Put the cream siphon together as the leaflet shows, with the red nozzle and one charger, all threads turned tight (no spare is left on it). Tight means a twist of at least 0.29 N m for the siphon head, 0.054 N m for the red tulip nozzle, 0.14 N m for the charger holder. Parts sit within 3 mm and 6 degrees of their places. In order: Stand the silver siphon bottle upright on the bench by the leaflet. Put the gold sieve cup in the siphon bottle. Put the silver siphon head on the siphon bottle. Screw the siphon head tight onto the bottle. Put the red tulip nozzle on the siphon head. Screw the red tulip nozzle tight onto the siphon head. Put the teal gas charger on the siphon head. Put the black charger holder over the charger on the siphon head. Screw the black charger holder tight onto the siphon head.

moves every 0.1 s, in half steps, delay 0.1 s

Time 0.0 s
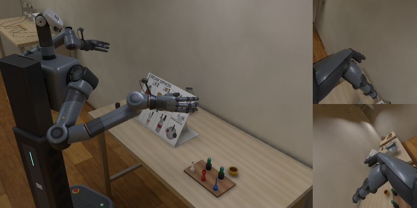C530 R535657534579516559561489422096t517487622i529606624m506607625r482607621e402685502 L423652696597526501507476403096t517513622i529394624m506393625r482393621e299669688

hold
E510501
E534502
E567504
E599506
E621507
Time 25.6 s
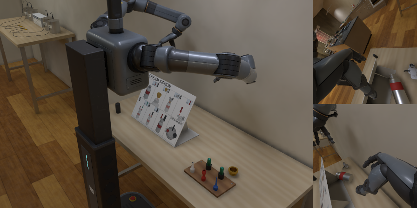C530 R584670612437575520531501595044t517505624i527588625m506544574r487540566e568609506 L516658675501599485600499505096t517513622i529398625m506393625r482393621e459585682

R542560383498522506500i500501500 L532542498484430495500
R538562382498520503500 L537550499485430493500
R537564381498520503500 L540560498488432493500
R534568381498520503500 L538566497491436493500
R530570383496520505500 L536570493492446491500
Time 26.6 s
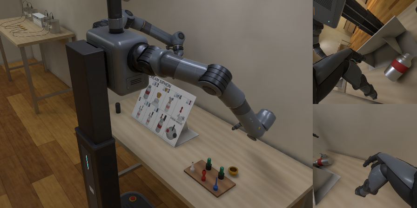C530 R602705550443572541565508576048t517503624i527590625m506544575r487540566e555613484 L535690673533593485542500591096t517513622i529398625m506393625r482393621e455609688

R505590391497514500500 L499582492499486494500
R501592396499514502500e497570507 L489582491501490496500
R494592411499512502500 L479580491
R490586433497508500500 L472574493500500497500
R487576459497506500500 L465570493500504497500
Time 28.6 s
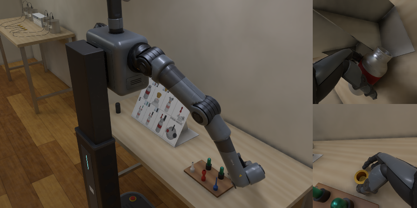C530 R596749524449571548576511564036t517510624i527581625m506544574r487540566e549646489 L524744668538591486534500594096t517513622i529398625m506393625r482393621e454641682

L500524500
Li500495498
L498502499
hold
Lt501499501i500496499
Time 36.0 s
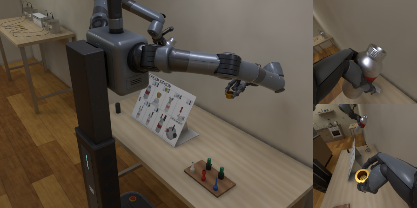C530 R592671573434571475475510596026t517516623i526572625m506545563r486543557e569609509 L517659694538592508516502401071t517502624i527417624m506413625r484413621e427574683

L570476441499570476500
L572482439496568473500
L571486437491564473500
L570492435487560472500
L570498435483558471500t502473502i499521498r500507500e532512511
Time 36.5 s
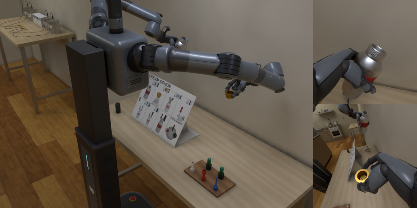C530 R593671573434571476475510596026t517516623i526572625m506545563r486543557e569609509 L536654676554581475454503411071t517502624i527417624m506413625r484413621e422576683

L568504434478556470500e548518513
L564510433473552470500
L558518431468548472500
L551520433468542477500
L539520444469534481500
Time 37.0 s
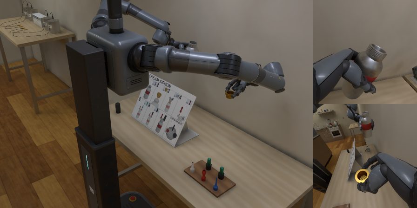C530 R593671573434571476476510596026t517516623i526572625m506545563r486543557e569609509 L553657655548557433418504443071t517502625i527417625m506413625r484413622e434584687

L529516457474524484500
L517510475483512492500
hold
hold
L497498500
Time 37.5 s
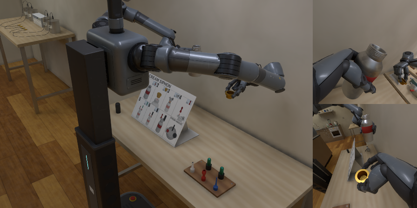C530 R593671573434571476476510596026t517516623i526572625m506545563r486543557e569609509 L558659647541542419410504457071t517502625i527417625m506413625r484413622e444594689

hold
hold
B497500500
Rt501511499 B488500500
B475500500
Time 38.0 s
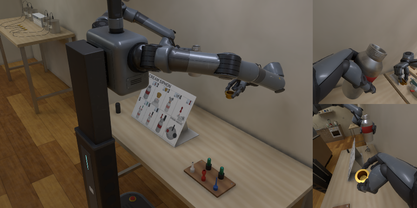C530 R592671573434571475475510596026t517516623i526572625m506545563r486543557e569609509 L558659647541541419410503456071t517502625i527417625m506413625r484413622e444594689

B462500501
B452500501
B444500501
Lt501472502i499520498m500513498r500506499 B439500501
B436500501
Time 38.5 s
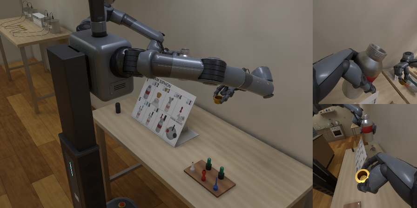C530 R573671558434571475475510596026t516516624i526572625m506545563r486543557e553609496 L539659632541541419410504456071t517502625i527417625m506413625r484413622e427594676

B437500502
B441500502
B447500502
B457500501
B467500501
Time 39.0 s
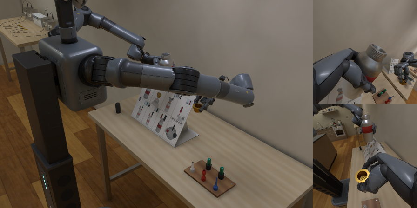C530 R548671539435572475475510596026t516516624i526572625m506545563r486543557e528609476 L513659612542541419411504455071t517502625i527417625m506413625r484413621e401594656

B480500500
B492500500
hold
hold
hold
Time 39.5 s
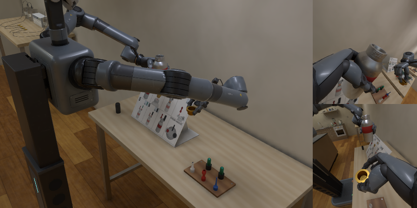C530 R543671535435571475475510596026t516516624i526572625m506545563r486543557e520609470 L508659608542541419411503455071t517502625i527417625m506413625r484413621e393595649

hold
R491496498 L492498494
R484498510500508500500 L488520483500496500500
R477500525500516500500 L483546473502492501500
R467500535500522500500 L478568464502490501500
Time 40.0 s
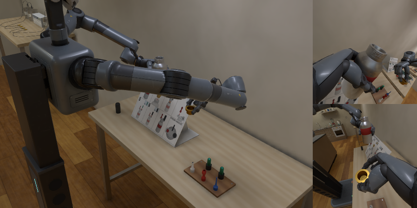C530 R541671536434571477478510597026t516516624i526572625m506545563r486543557e520609470 L507663606543541420411503454071t517502625i527417625m506413625r484413621e393597650

R456500541500526500500 L473578457503490500500
R445500548500530500500 L470586455501490498500
R441502553500534500500 L470586458500488500500
R439506556501536498500 L473594460500486500500
R438510558501538498500 L476600463503486500500
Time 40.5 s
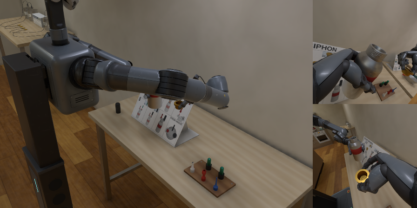C530 R528672550430572495505511599026t516516624i526572625m506545563r486543557e517606462 L501685594551542425416503445071t517502625i527417625m506413625r484413621e381631649

R438514558500538500500 L478606467502486501500
R439516556500536500500 L478608470500486500500
R442520556500536500500 L482610472500488500500
R443524554500536500500 L485610475500490500500
R444528553501534498500 L490600481500492500500i499520498r499506500
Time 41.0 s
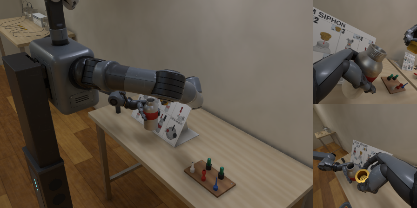C530 R512676566433572518537511592026t516516624i526572625m506545563r486543557e514605457 L496714586559542432423504436071t517502625i527417625m506413625r484413621e369663630

R444532553501532498500e514504524 L492590488502494501500e516534461
R447538549502530501500e520502539 L495568493502496501500e522518479
R451544545500528500500 L498548499e520510491
R460554537498526499500 L500524500500498500500e512506494
R469556529500520497500e510550532
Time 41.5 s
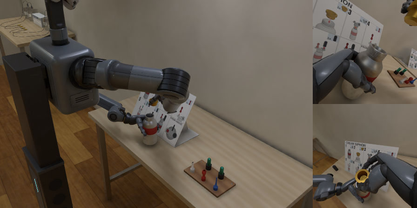C530 R499687580441572536561511578026t516516624i526572625m506545563r486543557e518606465 L495733584562543434426504433071t517502625i527417625m506413625r484412621e373671621

R478554518501514498500e505562517
R487548510500508500500e499556507 Lt502471502i499520498r499506500
R495538506500504500500e496548502 Li499520498r499506500
R497530503e494538498 Li499520498r499506500
R497518500500502500500 Li499520498r499506500
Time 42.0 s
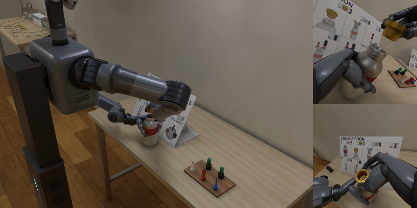C530 R494700585444572541568511573026t516516624i526572625m506545563r486543557e520620470 L495733584562543434426504433071t517502625i527417625m506413625r484412621e374671620

Li499520498r499506500
Li499520498r499506500
Li499520498r499506500
Li499520498r499506500
L499504502i499520498r499506500
L497508503498500499500i499520498r499506500
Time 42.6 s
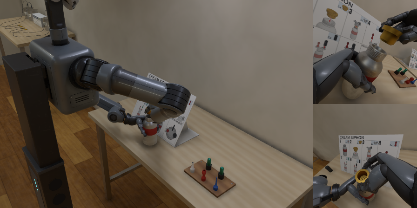C530 R494701585445572542568511572026t516516624i526572625m506545563r486543557e519623470 L495733584562543434426504433071t517502625i527417625m506413625r484412621e374671620

L499508502i499520498r499506500
L500506500i499520498r499506500
R500500500 L498508499i499520498r499506500
R500500500 L500498500i499520498r499506500
Li499520498r499506500
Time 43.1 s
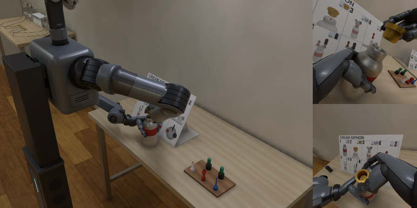C530 R494701585445572542568511572026t516516624i526572625m506545563r486543557e519623470 L495735584563541434426505433072t518502625i527417625m506413625r484413621e375671621

Li499520498r499506500
L499498502i499520498r499506500
L497498500i499520498m500512499r499506500
Li499520498r499506500
R500502500 Li499520498r499506500
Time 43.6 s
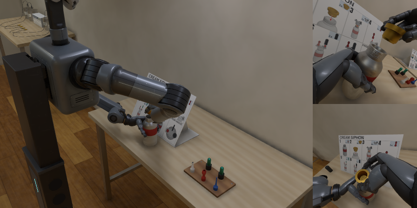C530 R494701585445572542568511572026t516516624i526572625m506545563r486543557e519623470 L495735584563542434426504433072t517502625i527417625m506413625r484413621e375671621

R498514506499500502500 Li499520498r499506500
R496524512499500504500 Li499520498r499506500
R497520510 Li499520498r499506500
Li499520498r499506500
Li499520498r499506500
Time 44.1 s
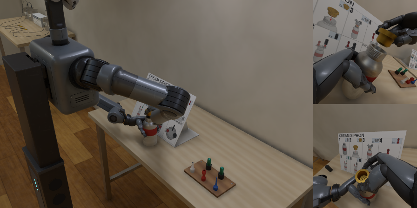C530 R494705586443571541568513572026t516516624i526572625m506545563r486543557e519626472 L495735584563542434426504433072t517502625i527416625m506413625r484413621e375671621

Li499520498r499506500
Li499520498r499506500
Li499520498r499506500
R500502500 Li499520498r499506500
R500506500 Li499520498r499505500
R497508500 Li499520498r499505500
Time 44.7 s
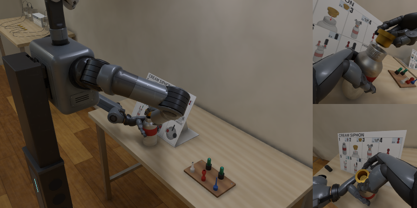C530 R494705586443571541568512572026t516516624i526572625m506545563r486543557e519627472 L495735584563542434426504433072t517502625i527416625m506413625r484413621e375671621

R497510500 Li499520498r499505500
R498510499 Li499520498r499505500
R500510500 Li499520498r499505500
R500510500 Li499520498r499505500
R498510499 Li499520498r499505500
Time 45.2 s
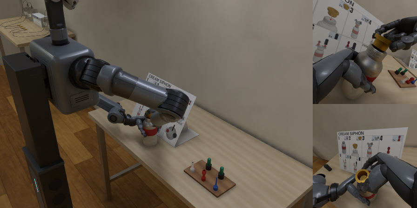C530 R494708587443571541568512572026t516516624i526572625m506545563r486543557e519629472 L495735584563542434426504433072t517502625i527416625m506413625r484412621e375671621

R498510499 Li499520498r499505500
R500510500 Li499520498r499505500
R500510500 Li499520498r499505500
R500510500 Li499520498r499505500
R500510500 Li499520498r499505500
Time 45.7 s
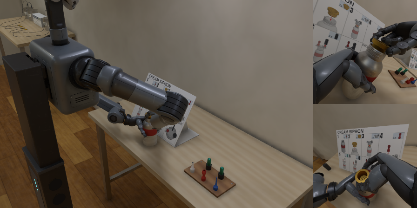C530 R493711587443571541568512572026t516516624i526572625m506545563r486543557e518632472 L495735584563542434426504433072t517502625i527416625m506413625r484412621e375671621

R500510500 Li499520498r499505500
Li499520498r499505500
R500500500 Li499520498r499505500
Li499520498r499505500
R500500500 Li499520498r499505500
Li499520498r499505500
Li499520498r499505500
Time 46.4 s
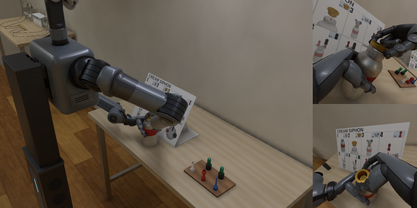C530 R493712587443571541568512572026t517516624i526572625m506545563r486543557e517633472 L495735584563542434426504433072t517502625i527416625m506413625r484412622e375671621

Li499520498r499505500
Rt502510499 Lt501473502i499519498r499505500
R501500498t501505500i500495499 L500500500t500487502i500509500m500506500r499502500
Rt500499500i500501500 Lt500501500i500500501m500500501r500499500
Li500499500m500499500
R498500499500502500500t500499500i500502500 Lt500501500i500499500m500499500r500498500
Rt500498500i500502500 L500502500i500499499m500498499r500498500
R500500500500500500500t500497500i500503500 Lt501500500i500498500m500497500r500497500
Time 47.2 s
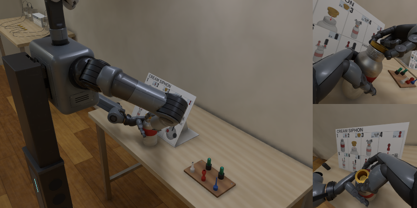C530 R494712587443571542568512572029t517514624i526574625m506545563r486543557e517633472 L495735584563542434426504433079t517507624i527413625m506410626r484411622e375671621

R501486498t500492500i501511500m500499505r500498504 Lt501503499i501487500m500485499r499489500
R505466497t500488500i502517500m500498507r500499505 Lt500505498i502481498m500482499r499487500
R510446488501500498500t500491500i501513500m500498507r500499505 L486494514t500506498m500487499
R513430475506504499500i500506500m500500506r500499505 L464486535t500503499i501492498r499493499
R517414460510508500500t500499500m500501505r500499505 L455460549503502503500i500498500
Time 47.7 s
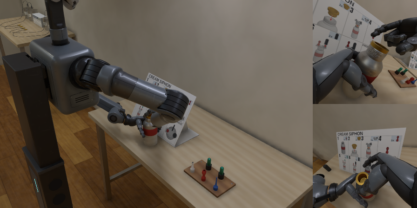C530 R495706585444571542569512572047t517503624i527590625m506543570r487542561e518628470 L494734585563542434426504433096t517512622i529395623m506393625r482397622e374671622

R519406446514514501500i500499500r500499504 L461426548508504506500i500501501
R521406440516516500500e446468399 L477392538511506509500
R521414442516514500500 L488368524512506510500r500499500
R518428453514512499500 L493354515511506509500
R515446466510508500500 L491356514509506508500
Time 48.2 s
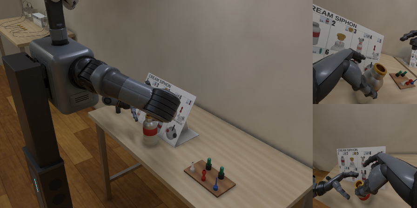C530 R500682573450566556577504564049t517502624i527590625m506544575r487541566e508617447 L486713597558550436424504435096t517513622i529394623m506393625r482394621e360657632

R510462478507506501500 L493362512506504505500
R507472485506504499500e472502472 L490372510505504504500
R502484491504502501500 L491394505
R501494496 L494418501502502501500
L498448499
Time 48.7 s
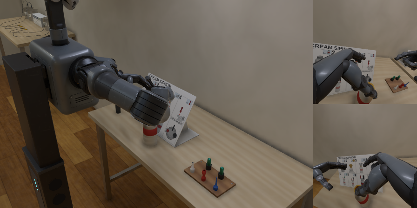C530 R503672567453562563580500560048t517502624i527590625m506544575r487541566e499614438 L483679600553557437422504437096t517513622i529394624m506393625r482393621e353642639

L500480500
hold
L502500501
hold
hold
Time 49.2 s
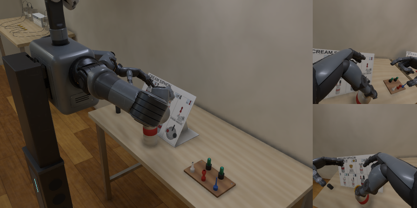C530 R503672567453562563580500560048t517502624i527590625m506544575r487541566e499614438 L483672600553557437422504438096t517513622i529394624m506393625r482393621e353638640

hold
hold
hold
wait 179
B506500500
B517500500
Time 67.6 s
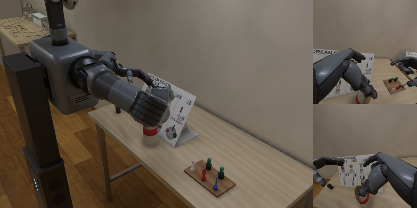C530 R503672567453562563580500560048t517502624i527590625m506544575r487541566e499614438 L483672600553557437422504438096t517513622i529394624m506393625r482393621e353639640

B531500500
B542500500
B552500501
B559500501
B563500501
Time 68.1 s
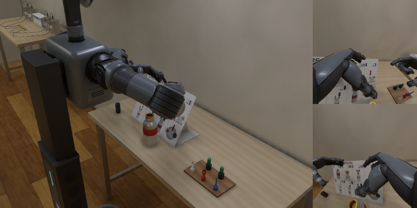C530 R519672580453562563580500560048t517502624i527590625m506544575r487541566e513614449 L499672613553557438422504438096t517513622i529394624m506393625r482393621e366639651

B563500501
B561500501
B557500500
B549500500
B538500500
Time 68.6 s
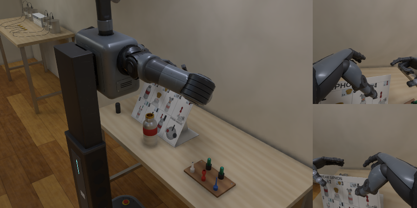C530 R545672601453562563580500560048t517502624i527590625m506544575r487541566e538614470 L524672634553557437422504438096t517513622i529394624m506393625r482393621e391639672

B526500500
B513500500
hold
hold
hold
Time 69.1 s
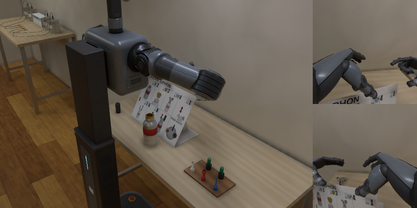C530 R552672606453562563580500560048t517502624i527590625m506544575r487541566e548614478 L531672640553557437422504438096t517513622i529394624m506393625r482393621e401638680

hold
hold
hold
hold
Li500499500
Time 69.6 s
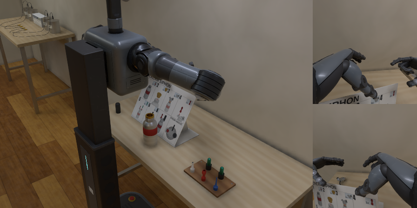C530 R552672607453562563580500560048t517502624i527590625m506544575r487541566e548614478 L531672640553557438422504438096t517513622i529394624m506393625r482393621e401639680

Lt500504499i501495498m500498499
Lt500512495i501486493m500491495r499495497
Lt500518490i502480487m500483489r499488493
Lt500519487i502482486m500482486r498480486
Li502487489m500488490r498485489
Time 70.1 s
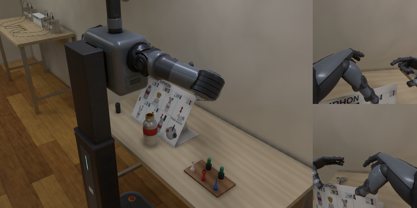C530 R551672606453562563580500560048t517502624i527590625m506544575r487541566e548614478 L531672640553557438422504438096t517524617i531379616m506381618r481385616e401639680

Lt499513491i501493493m500491492
Lr499494495
hold
Lt500502497
Lt500501498
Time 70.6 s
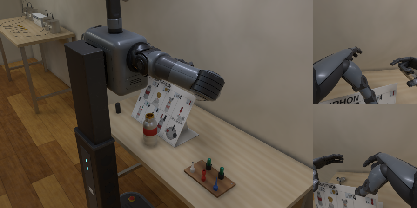C530 R551672606453562563580500560048t517502624i527590625m506544575r487541566e548614478 L531672640553557438422504438096t517536608i532370607m506369607r480370605e401639680

hold
L498498499502498501500t500497502i499505504m500503503r500504503
L498494499506494505500t500494507i499510509m500509508r501509508
L497490503512488510500t500489509i499511509m500512510r501511509
L496488507519478518500i500506504m500504503r501506505
L496486515522472523500t500498501i500504502m500502501
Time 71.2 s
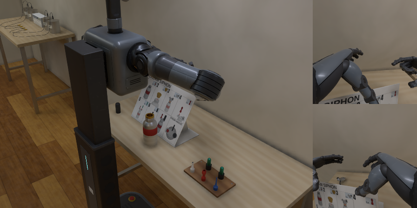C530 R551672606453562563580500560048t517502624i527590625m506544575r487541566e548614478 L530671640553562443425504434096t517531612i531378614m506376614r480377611e401641678

L495484522524466527500t500496503i500503502m500501501r500502501
L496488527523460532500t500490505i499509504m500506502
L496492533520456532500t500501499i500501500m500502501
L494494539518450535500t500500499i500501500m500501500
L490502546514442537500t500493503i500503501m500503501e608488519
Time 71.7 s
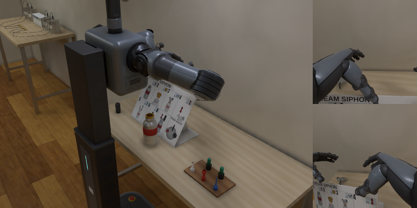C530 R551672606453562563580500560048t517502624i527590625m506544575r487541566e548614478 L529669647548584474450502414096t517521618i530387618m506382616r481381614e414647680

L490508556510434539500t500502499i500498499m500499500e614452529
L489516571505430538500t500504498i500497499m500499501e601432528
L487528582501428537500e580430522
L484546595495424532500i500498499e558440514
L479560604494426526500e541448510
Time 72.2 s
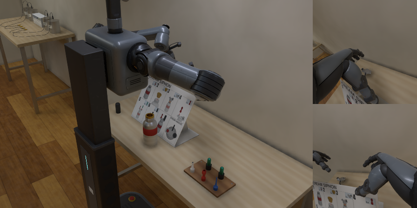C530 R552672606453562563580500560048t517502624i527590625m506544575r487541566e548614478 L525673665524597502507500400096t517524616i530383616m506380617r481381614e439636686

L476576605494434521500e528458507
L479588599491444514500e523466503
L480600590492454509500e523474501
L481608583494462508500e525496495
L484614570496470505500
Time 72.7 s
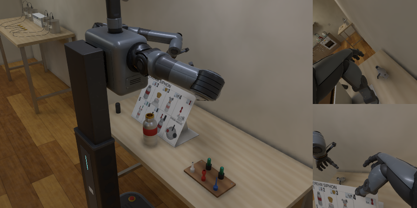C530 R551672606453562563580500560048t517502624i527590625m506544575r487541566e548614478 L519694692504600503560500420096t517525616i530382616m506380617r481381614e448626687

L486618558497476503500
L489616542497482503500
L492604529497488500500
L496586515498492499500
L498562506500496500500
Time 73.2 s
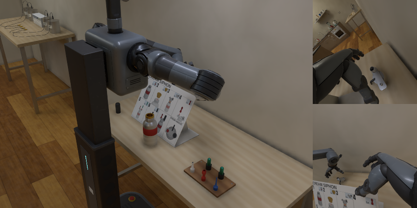C530 R551672606453562563580500560048t517502624i527590625m506544575r487541566e548614478 L516724706500600500576500435096t517525616i530382616m506380617r481381614e456637681

L500534500
hold
hold
L500504500t500499500i500499499m500501500
L503528503500502500500t500495502i500503503m500505503r500504503
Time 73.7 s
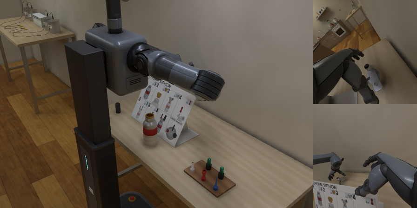C530 R551672606453562563580500560048t517502624i527590625m506544575r487541566e548614478 L516733707500600500577500436096t517525616i530382616m506380617r481381614e459641678

L505554504
L503564503500502500500i500504503m500504503r500504503
L502556501t500498501i500502501m500501500
L500532500t500492502i500505501m500502500
Lt500502499i500502501m500501500
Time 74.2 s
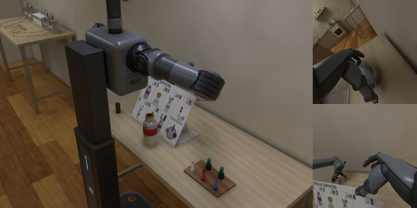C530 R552672606453562563580500560048t517502624i527590625m506544575r487541566e548614478 L517745707500600500576500435096t517520618i530386619m506385620r481386617e465647671

Lt500496501i500504502m500503501
Lt500492503i500506503m500504502
Lt500500501i500500501m500501502r500503502
Lt500497503i500504503m500505504r501509504
Lt500495503i499508503m500510503r501513503
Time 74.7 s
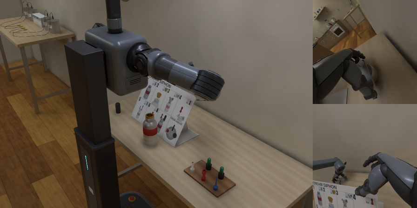C530 R551672606453562563580500560048t517502624i527590625m506544575r487541566e548614478 L517746707500600500576500435096t517513621i529392622m506389622r481386618e465648671

Lt500490503i499513503m500513502r501512502
Lt500495501i499510501m500512500r501510501
Lt500501500i500501501m500499500
Lt500492503i500504502m500501501
Lt500480504i500509502m500503501
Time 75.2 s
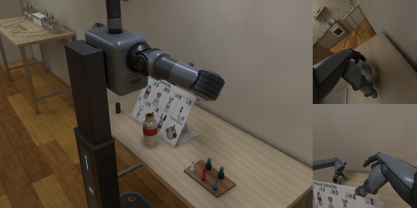C530 R551672606453562563580500560048t517502624i527590625m506544575r487541566e548614478 L517746707500600500576500435096t517512622i528401624m506399624r483403621e465648671

Lt500474504i499514502m500506500
Lm500507500
Lt501475504i499516501m500513500r500504500
Li499517501
hold
